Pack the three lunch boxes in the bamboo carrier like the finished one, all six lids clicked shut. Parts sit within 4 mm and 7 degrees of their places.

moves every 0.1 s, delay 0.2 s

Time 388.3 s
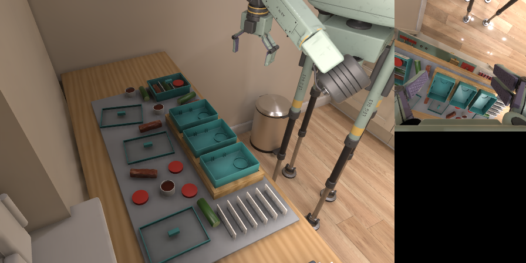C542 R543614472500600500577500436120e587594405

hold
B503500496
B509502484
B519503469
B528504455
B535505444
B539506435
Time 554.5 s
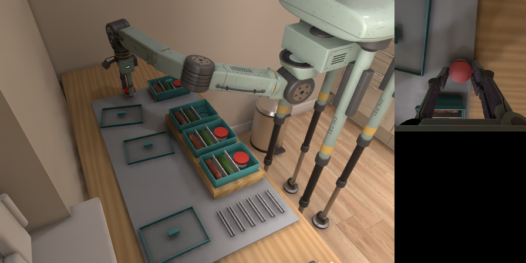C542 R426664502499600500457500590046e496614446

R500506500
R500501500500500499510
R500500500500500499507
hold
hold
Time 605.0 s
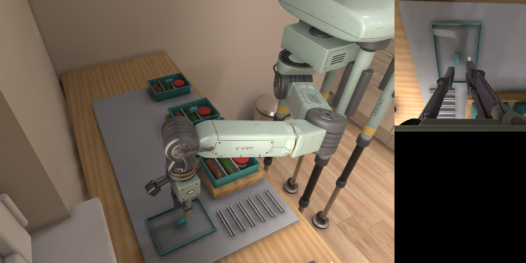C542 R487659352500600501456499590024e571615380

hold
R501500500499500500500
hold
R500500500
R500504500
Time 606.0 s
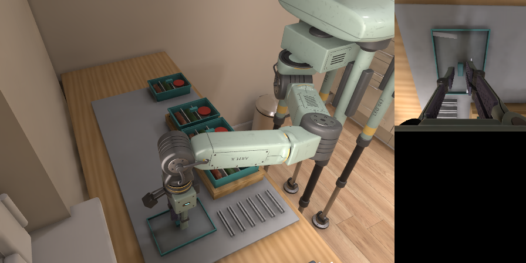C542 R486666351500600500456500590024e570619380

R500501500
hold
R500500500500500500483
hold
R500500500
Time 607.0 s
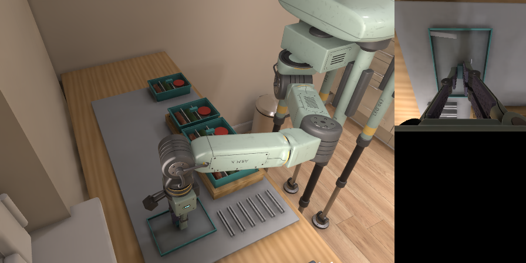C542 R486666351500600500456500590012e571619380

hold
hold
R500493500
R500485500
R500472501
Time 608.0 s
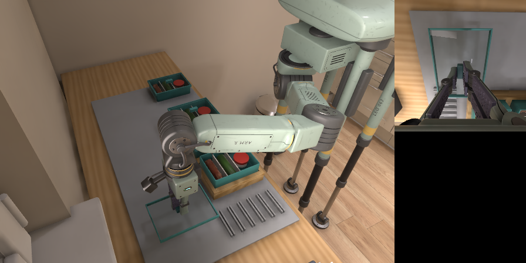C542 R490646357500600500456500590011e572610382

R534496541502500499500
R536499545503500499500
R536500545503500499500
R536501544
R534501543503500499500e533504505
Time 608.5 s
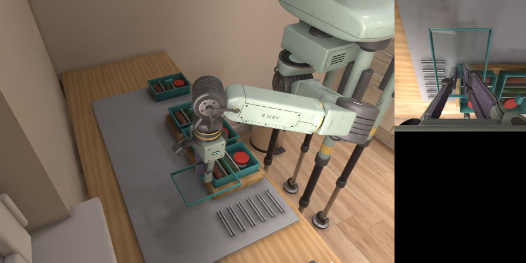C542 R506644376500600501457499590011e593607383

R530501539
R522501528
R514500517
R506500508
hold
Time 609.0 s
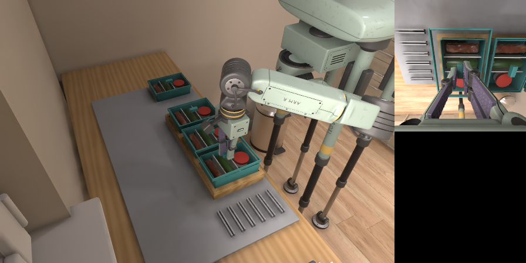C542 R520644393500600503456497590011e606608386

hold
hold
R501504500500501500500
R502508500
R501509500
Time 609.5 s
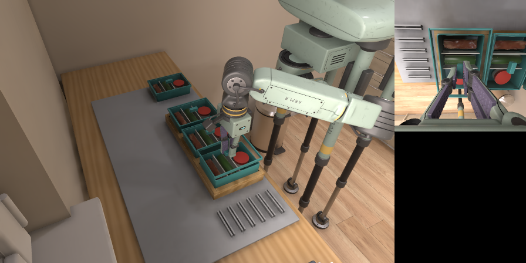C542 R520645394501600504457497590011e607608386

R500507500
R500506500
R500505500
R501503500
R501502501
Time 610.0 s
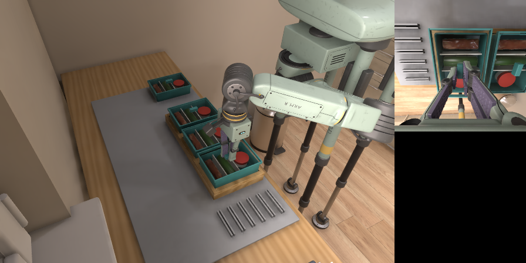C542 R520649394501600504457497590011e607611385

R501501502
R501501503
hold
R500501501
R500502501
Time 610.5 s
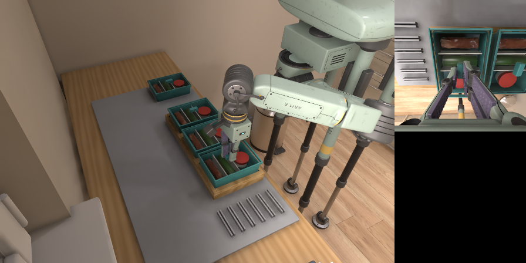C542 R521650395501600504457497590011e608611385

R500503501499500500500
R500503501498500500500
R500502501497500500500
R500501501
R500501500499500501500
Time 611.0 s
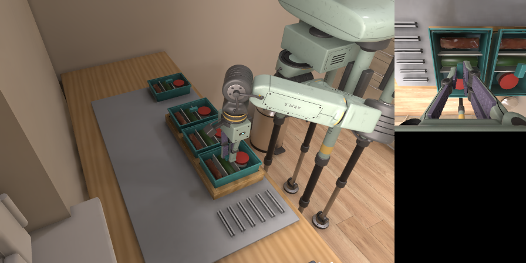C542 R521651396501600501457500590011e608611386

hold
R500500500500500500500
hold
hold
R500503500
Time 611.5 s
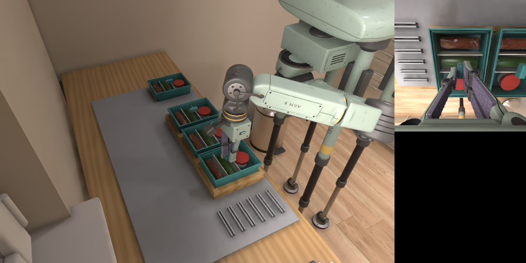C542 R521651396500600500457500590011e608610386

R500506500
R500509500
R500511500
R500512500
R500512500
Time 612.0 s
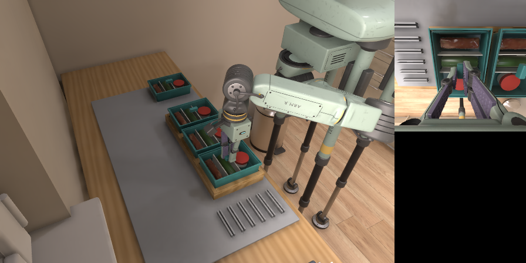C542 R521651396500600500457500590011e608611386

R500512500
hold
hold
R500506500
R500502500500500500510
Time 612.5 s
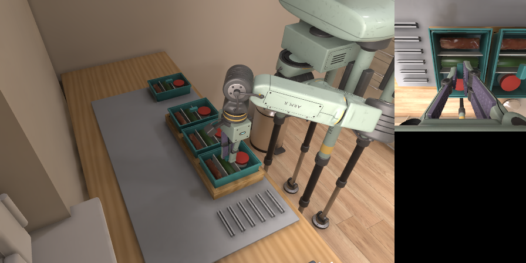C542 R521651395500600500457500590011e608611386

R500501500500500500509
hold
R500500501
R500498501500500500510
R500490500
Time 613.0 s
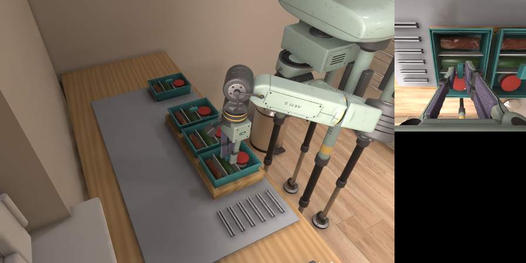C542 R521651395500600500457500590020e609611386

R500479499500500500522
R500472500
R500469501500500500523
R500467500
R500469500500500499511
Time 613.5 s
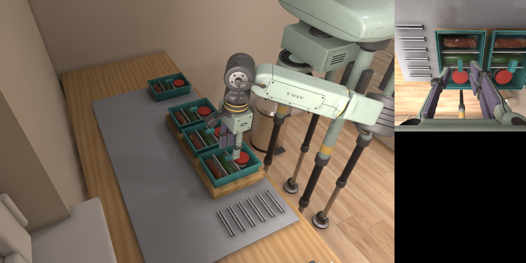C542 R521639396499600500457500590054e607605387

R500477500
R500486500
R500493500
hold
hold
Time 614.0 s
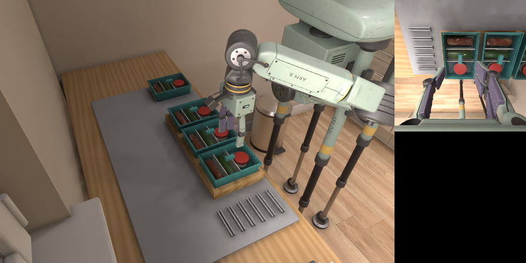C542 R521630396500600500457500590061e605600389

hold
hold
hold
hold
hold
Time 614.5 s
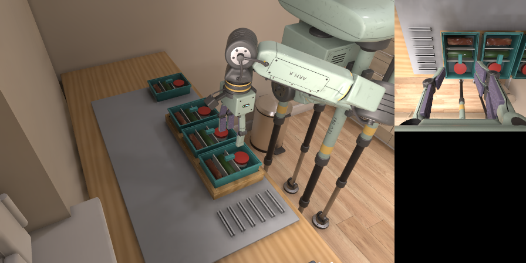C542 R521630396500600500457500590061e605600389

hold
hold
hold
hold
hold
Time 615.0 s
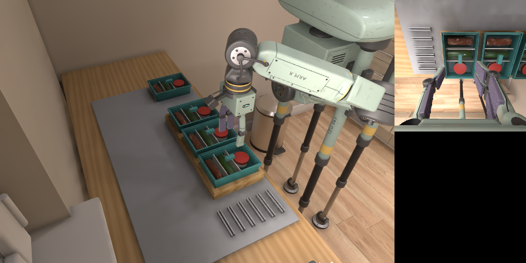C542 R521630396500600500457500590061e605600389

hold
hold
hold
hold
hold
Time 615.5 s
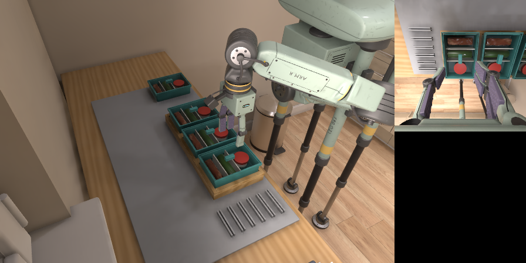C542 R521630396500600500457500590061e605600389

done
